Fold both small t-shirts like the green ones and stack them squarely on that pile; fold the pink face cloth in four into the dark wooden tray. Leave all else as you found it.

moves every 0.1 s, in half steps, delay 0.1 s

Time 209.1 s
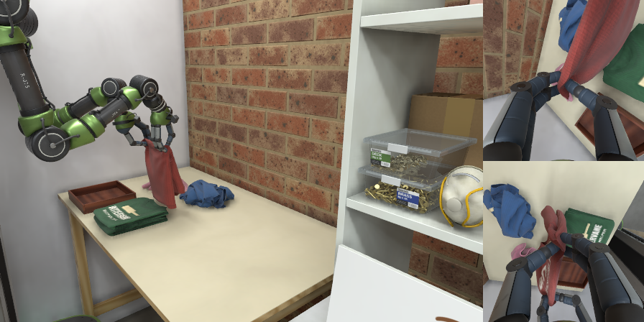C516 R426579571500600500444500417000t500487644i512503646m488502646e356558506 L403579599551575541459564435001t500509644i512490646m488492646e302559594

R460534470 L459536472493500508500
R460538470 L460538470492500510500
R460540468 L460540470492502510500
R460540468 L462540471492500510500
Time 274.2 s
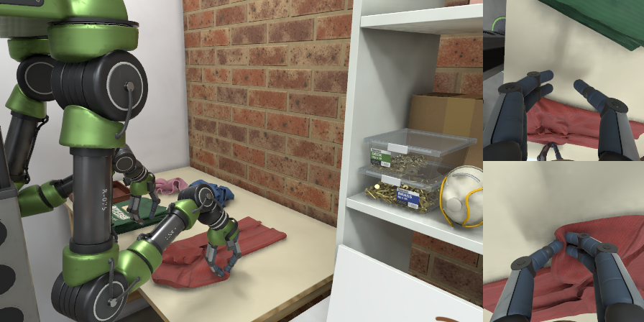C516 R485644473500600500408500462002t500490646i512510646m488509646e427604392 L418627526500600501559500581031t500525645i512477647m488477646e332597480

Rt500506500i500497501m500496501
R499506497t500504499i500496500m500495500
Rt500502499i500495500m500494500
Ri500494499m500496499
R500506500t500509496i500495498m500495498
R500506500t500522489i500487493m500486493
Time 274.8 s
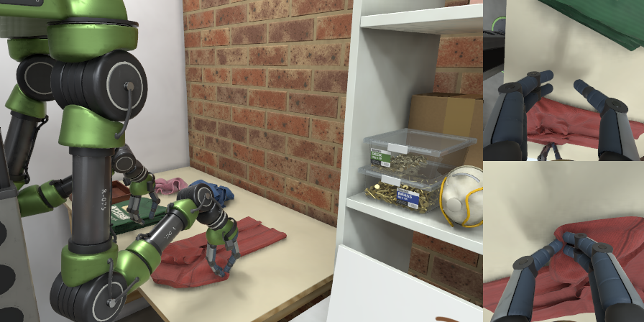C516 R484643473500600501408501462000t500490647i512507647m488505647e427604392 L418627526500600501559499581031t500525645i512477647m488477646e332597480

R500504500t500532480i500479488m500478487
Rt500534477i500476486m500475485
Rm500476486
Ri500477487
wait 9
R496486499500506500500
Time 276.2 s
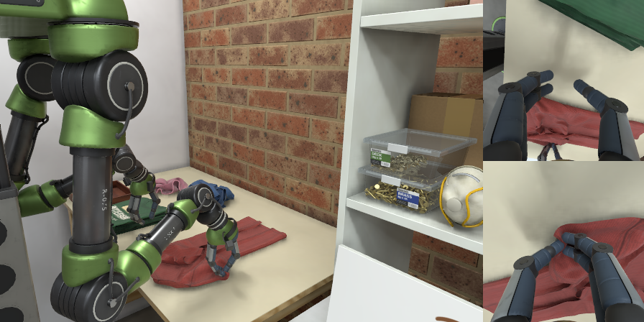C516 R484643473500600500408500462000t500493646i512506646m488504646e427604392 L418627526500600501559500581031t500525645i512477647m488477646e332597480

R492474499503510499500
R487462501503514499500t500532479
R483456500504516500500
R480452501505520498500
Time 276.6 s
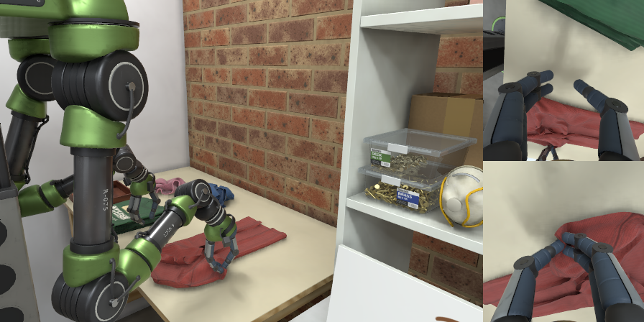C516 R483640473501600501406501466000t500493645i512506646m488504646e428604392 L418627526500600501559500581031t500525645i512477647m488477646e332597480

R478450502507522498500
R475448504509526499500
R473444505511528500500
R469440503515532501500
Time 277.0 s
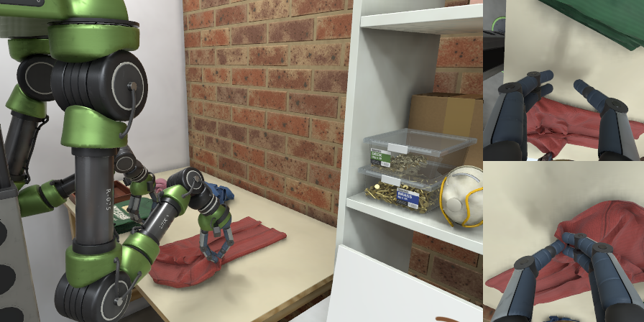C516 R479631474502600505402503479000t500494645i512506646m488504646e429604392 L418627526500600501559500581031t500525645i512477647m488477646e332597480

R466438507516534502500
R460444509520538503500
R457454512521540506500
R454472519521540506500
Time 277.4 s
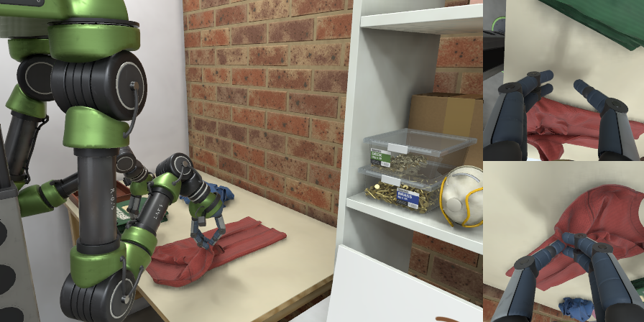C516 R475623475503599513400504496000t500494645i512506646m488504646e431604393 L418627526500600501559500581031t500525645i512477647m488477646e332597480

R450490526521540508500
R444508535523540508500
R442520542523540508500
R442526547522538510500
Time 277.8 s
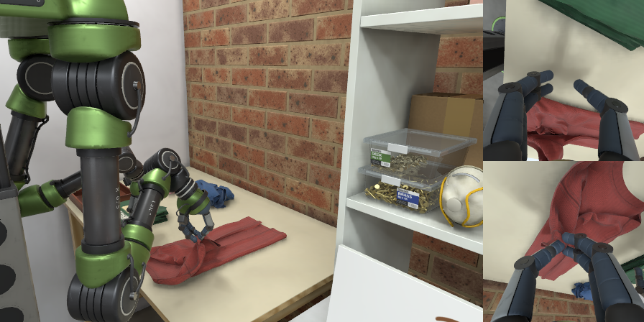C516 R465620480504596526402498522000t500494645i512506646m488504646e434604393 L418627526500600501559500581031t500525645i512477647m488477646e332597480

R447530546520534509500
R452534542516528510500
R459538536514524509500
R465540532512520509500
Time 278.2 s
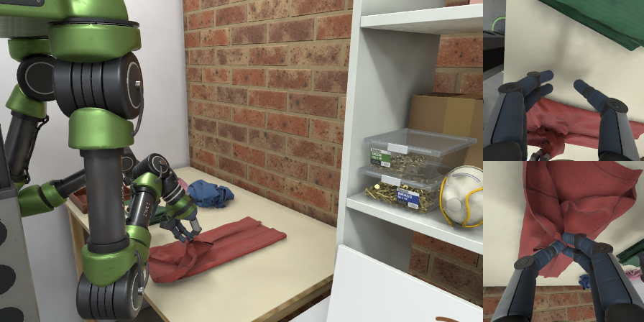C516 R457625488505593535409490539000t500494645i512506646m488504646e436605395 L418627527500600501559500581031t500525645i512477647m488477646e332597480

R468540529510516508500
R473542526510514508500
R476542523508512507500
R479542522507510505500
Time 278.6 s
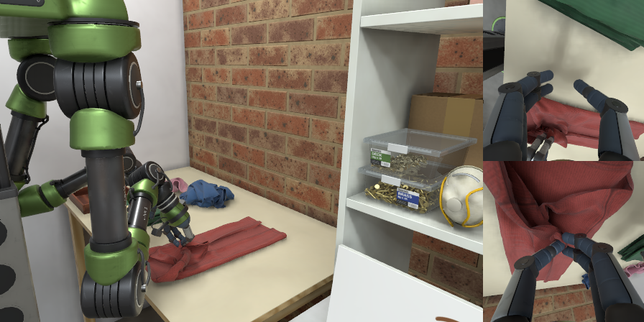C516 R452632493505591540413484547000t500494645i512506646m488504646e437605397 L418627527500600501559500581031t500525645i512477647m488477646e332597480

R480538518505508504500
R487526512
R493514506
hold
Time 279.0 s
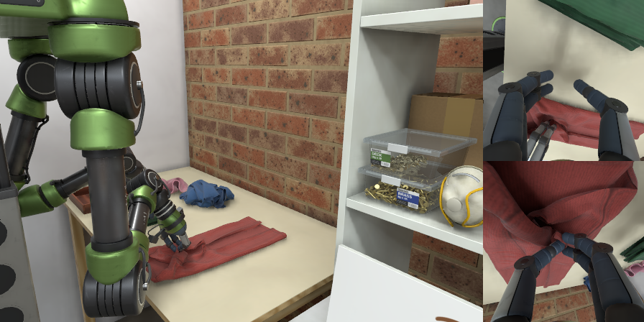C516 R449638496505591542416481551000t500494645i512506646m488504646e437605398 L418627527500600501559500581031t500525645i512477647m488477646e332597480

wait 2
R497500501502500501500t500530480
R497500503t500521487i500486492m500486492
R496500505t500501496i500502498m500503498
R498500506t500486500i500514501m500516501
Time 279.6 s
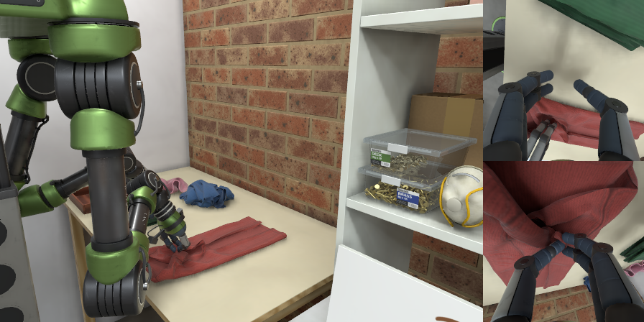C516 R449638496505590543416480551000t500494645i512506646m488504646e437605398 L418627527500600501559500581031t500525645i512477647m488477646e332597480

R498500506t500483501i500515501m500518501
R498500506t500482502i500515502m500517501
R495500507t500492501i500507501m500507501
R495500507t500498500i500502500m500502500
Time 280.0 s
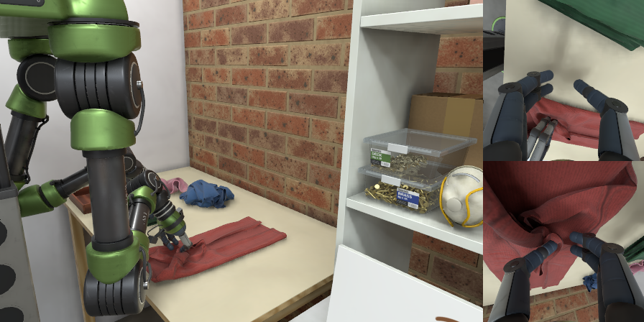C516 R449638497505590543416480551023t500479645i512520646m488520646e437605399 L418627527500600501559500581031t500525645i512477647m488477646e332597480

R496500505t500501500i500499500m500499500
R498500506t500504499i500497499m500497499
Rt500507498i500494499m500494499
Rt500509497i500492498m500493498
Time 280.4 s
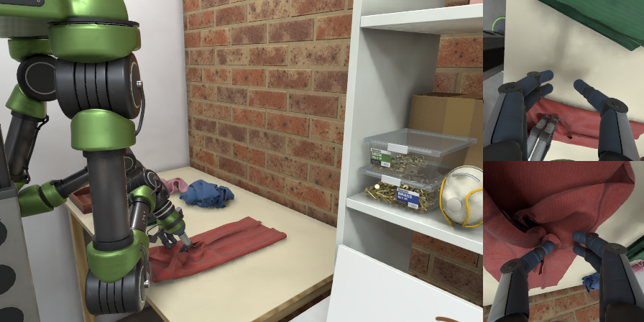C516 R448638499505590543416480551026t500478645i512521647m488521646e437605400 L418627527500600501559500581031t500525645i512477647m488477646e332597480

Rt500506499i500495499m500495499
Rt500502500
Rt500493502i500506501m500505501
hold
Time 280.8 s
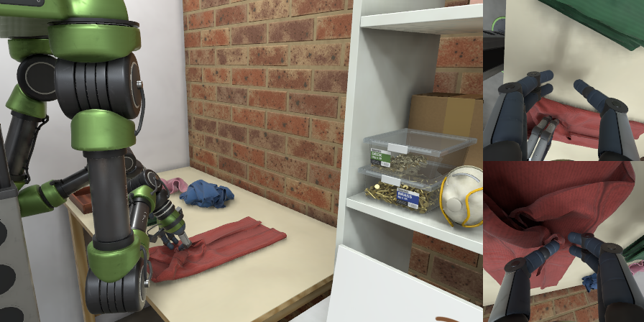C516 R448639499505590543416480551013t500485643i512515645m488515645e437605401 L418627527500600501559500581031t500525645i512477647m488477646e332597480

hold
Rm500503501
hold
R497500509
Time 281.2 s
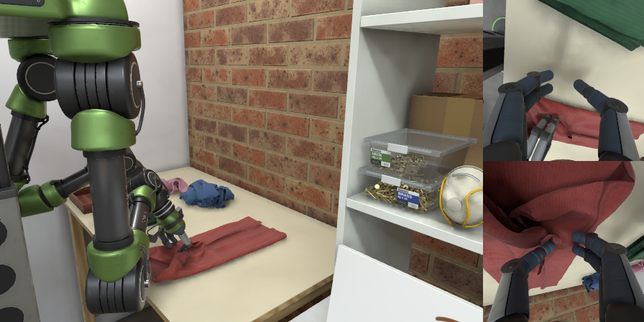C516 R448638499505590543416480551025t500478645i512521646m488521646e437605401 L418627527500600501559500581031t500525645i512477647m488477646e332597480

R492498529498498499500 L501498498498502499500
R490492539494494498500
R489482536491490497500 L501498498
R491468524488484493500 L501498496
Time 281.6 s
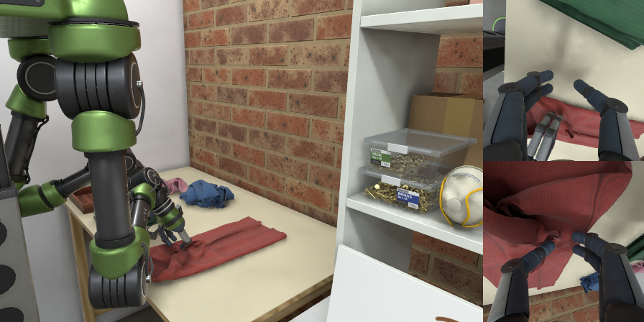C516 R447638503504591541415482549025t500478645i512521646m488521647e437606405 L418627526500600500560500580031t500525645i512477647m488477646e332597480

R493454514486476493500 L501496492
R497448503484470490500 L503496486
R501454492483466489500 L505496481
R508462473481462489500 L509496476
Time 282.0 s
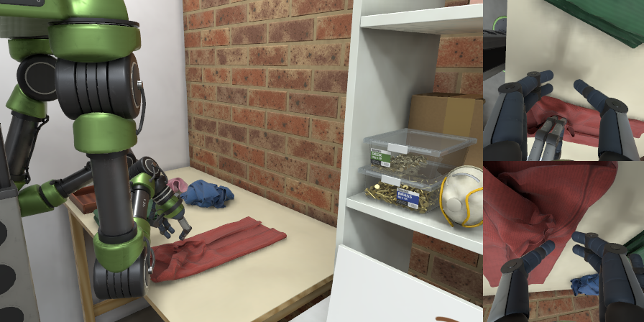C516 R446631506504594534408489539026t500478645i512521646m488521647e436606412 L418627525500600500560500580031t500525645i512477647m488477646e332597480

R513468454481460489500 L513494471
R519474437481456489500 L515494465
R523478421481454489500 L519494460501502498500
R524484417481454489500 L520496456
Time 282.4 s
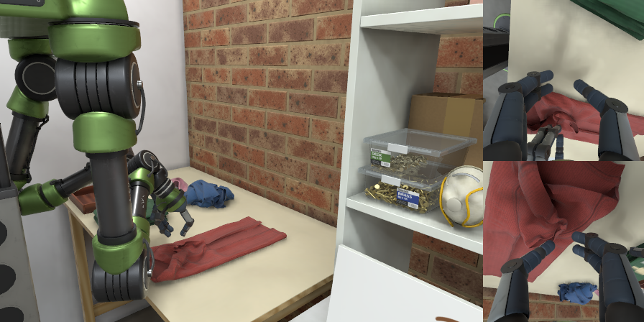C516 R448626498503597525401498517026t500478645i512521646m488521647e436606410 L420626521500600500560500580031t500525645i512477647m488477646e331597484

R524488417480454491500 L520498456500502500500
R521494425481456493500 L520498456500502500500
R519498432482458496500 L520500458498504499500
R516500438484460496500 L520500458
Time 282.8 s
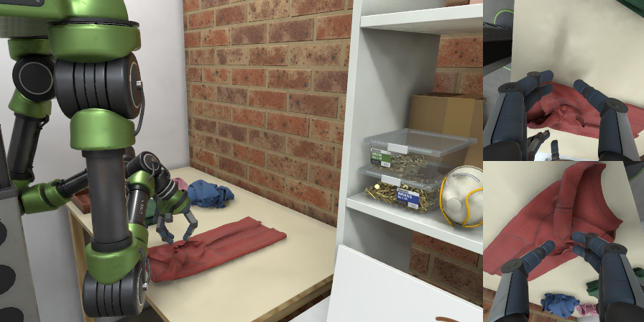C516 R452624485502599515400504491026t500478645i512521646m488521647e437605398 L424626514500600500561499579031t500525645i512477647m488477646e332598491

R514502443484462498500 L519500460500504500500
R512502449485466499500 L518500462
R513504454487468500500 L518500464500504500500
R511506459489472500500 L516500468
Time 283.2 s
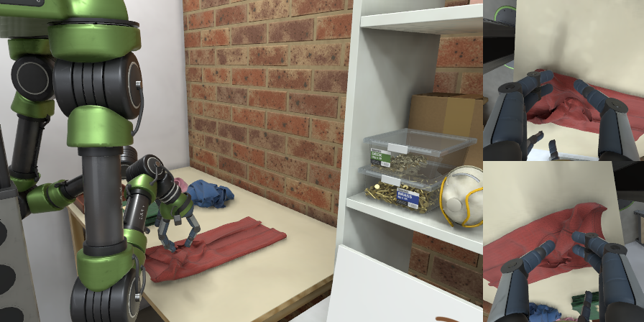C516 R454625476501600506405503470026t500478645i512521646m488521647e436604389 L427626507501600500562499578031t500525645i512477647m488477646e334599496

R510508461489474500500 L517500470
R507506469491480501500 L513500475
L508500484
R501502492497494501500
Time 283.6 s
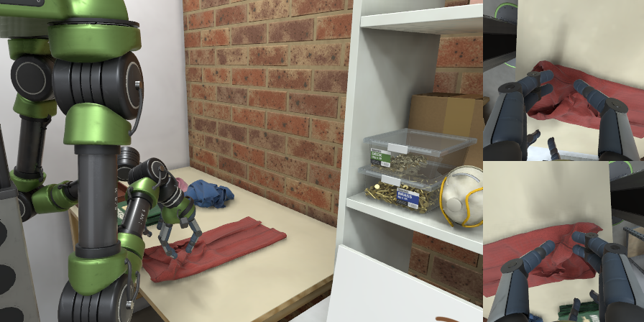C516 R456626470500600501409501458026t500478645i512521646m488521647e435602382 L429626503501600500563500577031t500525645i512477647m488477646e338601498

R501500498
hold
hold
R487508500t500499500i500501500m500501500 L493510491500502500500
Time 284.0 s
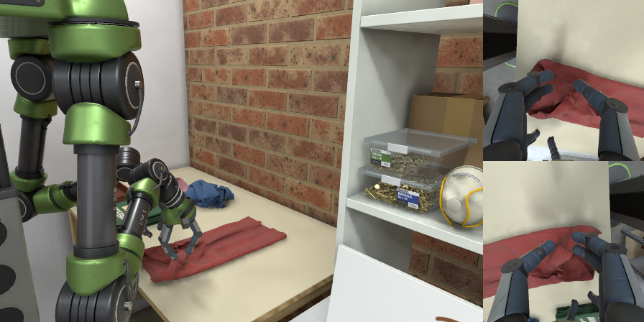C516 R456626469500600500410499456026t500478645i512521646m488521647e434602381 L430626502501600500563500577031t500525645i512477647m488477646e338601499

R475520497 L488520481t500496499i500503499m500503499
R463534497501498498500 L481536472499504502500t500499500i500501500m500501500
R459544496501496498500 L479546469t500495499i500504499m500504499
R460552494 L479554471499504502500t500490497i500508498m500508498
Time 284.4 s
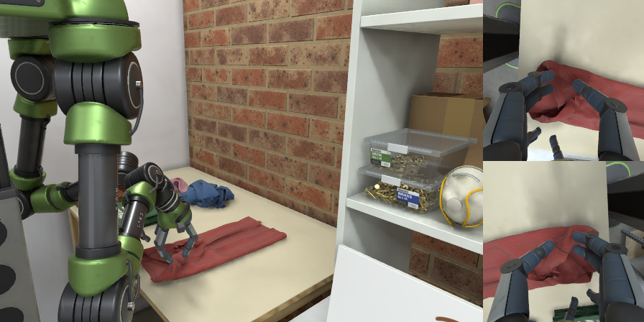C516 R453629469500600500410500455027t500477645i512522646m488522647e436601380 L428629500500600500564500577028t500523645i512478646m488478646e336600501

R466556494500496500500 L483556477500504500500t500498500i500502500m500501500
R472556494502496501500 L487554483500504500500t500504501i500498501m500498501
R481548495 L492548488
R489532496 L495532492500502500500m500497501
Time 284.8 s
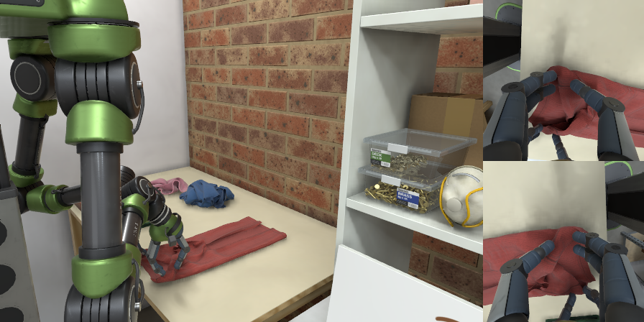C516 R447639468501600500412501453027t500477645i512522646m488522647e440600376 L425639496500600500566500575023t500520645i512480646m488480646e332598504

R494516498499498502500 L497518497
Li500499500
hold
hold
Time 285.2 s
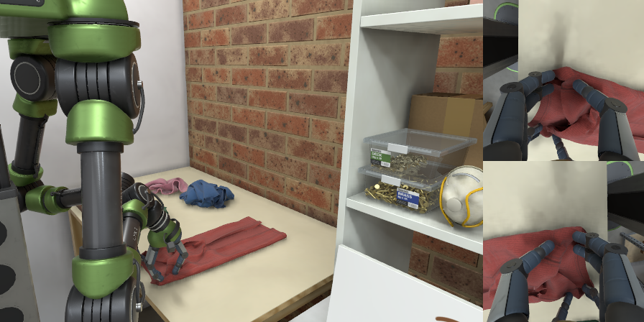C516 R446642468500600500412500452027t500477645i512522646m488522647e440599375 L425642495500600500566500575028t500523645i512479646m488478646e331598506

R500500500
hold
R500502500
L498502499
R500504500 L498504499
R500506500 L498506499
R500508500 L500506500
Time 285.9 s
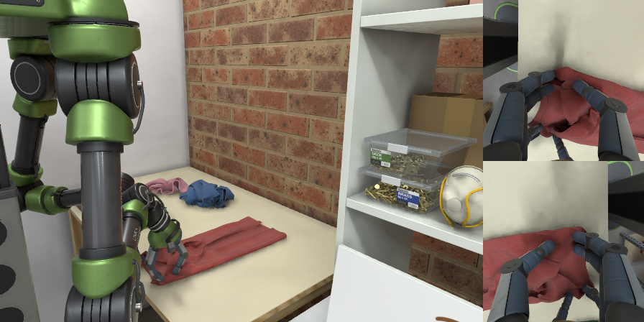C516 R446642468500600500412500452027t500477645i512522646m488522647e440599375 L425642495500600500566500575028t500523645i512478646m488478646e331598506

L501506498
R499506497i500501501
Rt500499501 L500504500t500500501
hold
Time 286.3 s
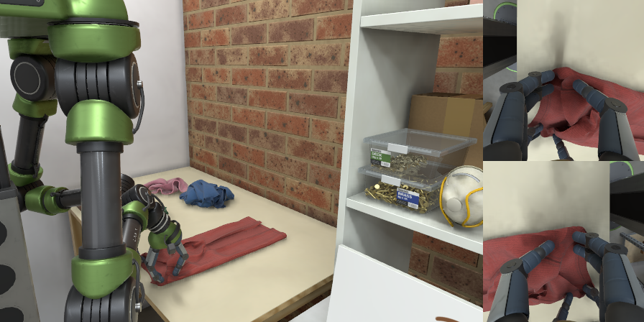C516 R446643468500600500412500452027t500478645i512521646m488522647e440599375 L425643495500600500566500575028t500523645i512478646m488478646e331598506

hold
R500504500500500500500
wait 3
Ri500502501
Rt500498501 Lt500501500
hold
Ri500502500
hold
Rt500498500
Rt500501500i500500501m500498500 Lt500500501i500501500m500501500
Rt500505500i500496500m500495500 Lt500496500i500505500m500504500
R502504501i500495500 L502504501
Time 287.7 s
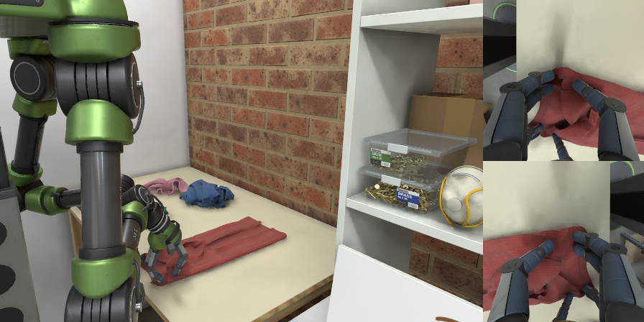C516 R446643468500600500412500452026t500478645i512521647m488521647e440599375 L425643495500600500566500575027t500523645i512478646m488479646e331598506

R504504501t500505500i500495500m500495500 Lt500495500i500505500m500504500
R504504501t500505500i500495500m500495500 L503504503t500495500i500505500m500504500
R504504501t500505500i500495500m500495500 L503504503i500505500m500504500
R504504501t500505500i500495500m500495500 L503506503t500495500i500505500m500505500
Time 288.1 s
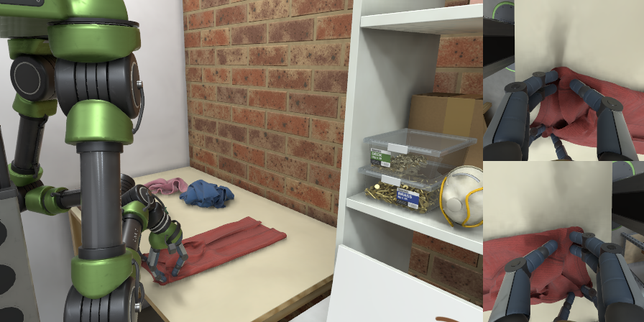C516 R447643468500600500412500452016t500483645i512517647m488516647e440599375 L425643496500600500566500575017t500518645i512484647m488483646e331598505

R504504501t500505500i500494500m500495500 L503504503t500495500i500505500m500505500
R504504501t500505500i500494500m500494500 L501504503i500506500m500505500
R504504501t500505500i500494500m500494500 L501506503t500495500m500505500
R504506501t500506499i500493499m500493499 L501506503t500495500i500507499m500505500
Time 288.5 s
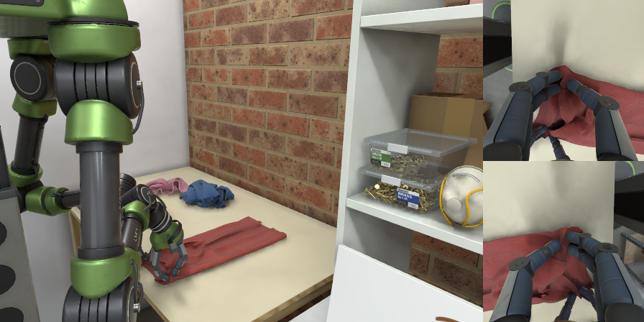C516 R447643469500600500412500452008t500487646i512512647m488511647e439599375 L426643496500600500566500575009t500514645i512488647m488488647e332598505

Rt500500499i500493499m500493499 L501506503t500498500i500507499m500505500
R502504501t500499500i500492499m500493499 Lt500501500i500507499m500505500
Ri500498499 L499504502i500507499m500506500
R502504501m500493499 Li500508499m500506500
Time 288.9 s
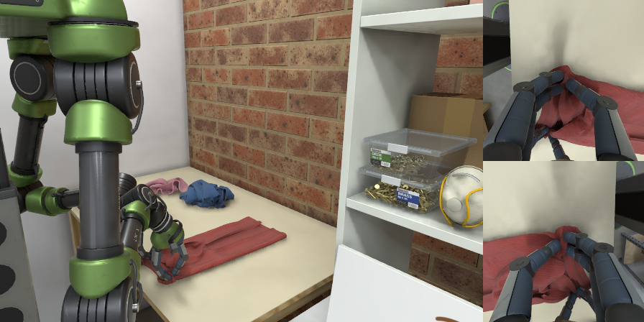C516 R448643469500600500412500452002t500487646i512508648m488506647e439600375 L426643496500600500566500575003t500512645i512492648m488493647e332598504

Rt500510496i500491496m500492496 Lm500506499
Rt500521489i500482492m500484491 L499506502t500492497i500509496m500507497
Rt500530481i500474486m500476485 Lt500479490i500518490m500515491
R500504500 Lt500470482i500525484m500522486
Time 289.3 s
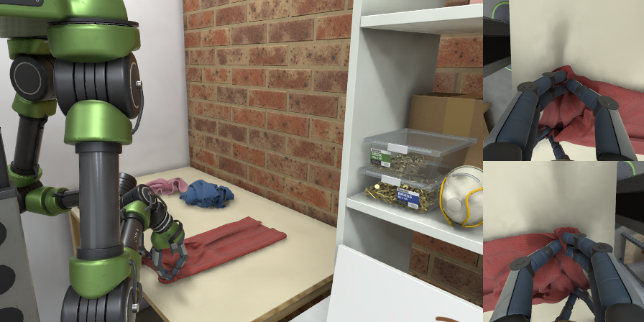C516 R448643469500600500412500452000t500490644i512505646m488504647e439600375 L426643497500600500566500575000t500512645i512496647m488498646e332598504

Lt500470482i500524485m500522486
hold
Lt500472483
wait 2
R511484506 L506484507
R520464514 L516464514
R530444522 L527446525
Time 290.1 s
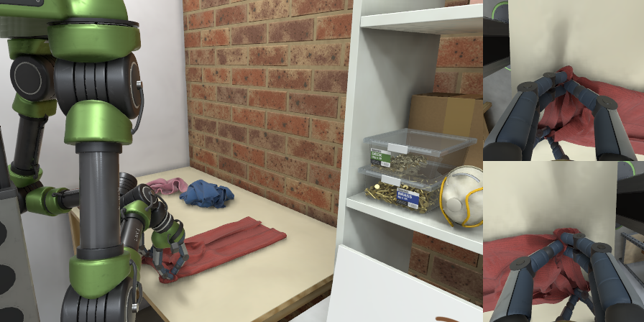C516 R449642469500600500412500452000t500491643i512504645m488503646e439600376 L427642497500600500566500575000t500509644i512498646m488499646e332598504

R539432527 L536434530
R549424535 L546424538499500502500
R559420543497500501500 L556418544497500503500
R569416551497500503500 L566416552496500505500
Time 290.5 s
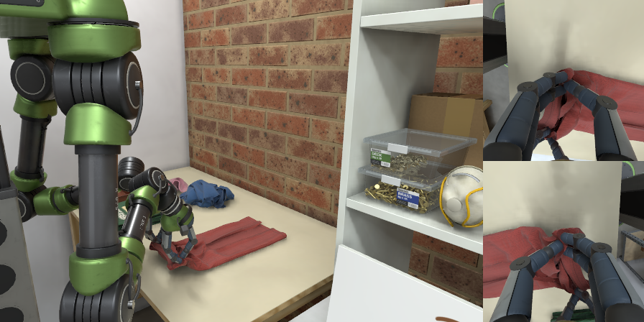C516 R455631474500600500412500452000t500491643i512504645m488503646e435602382 L433631502499600499566501575000t500509644i512498646m488499646e338601499

R577418556493500506500 L576418560495500507500
R582424560493500508500 L579424563495500509500
R582434560493500508500 L581434564495500509500
R579444557493500508500 L576444560495500509500
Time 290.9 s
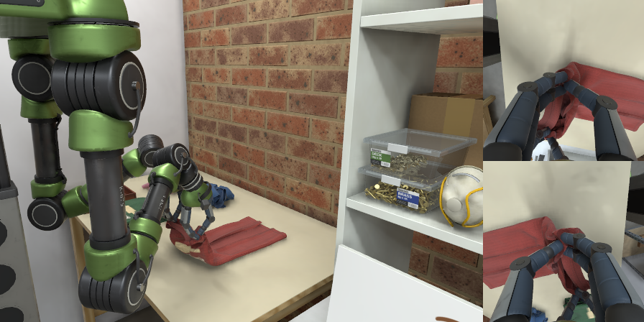C516 R467618483496600497412495452000t500491643i512504645m488503646e435605402 L445619512495600496566506575000t500509644i512498646m488499646e359605494

R572454552493500508500 L571454556495500509500
R566464546493500506500 L563464549495500509500
R556472540493500506500 L554472543495500507500
R539482527 L536482528
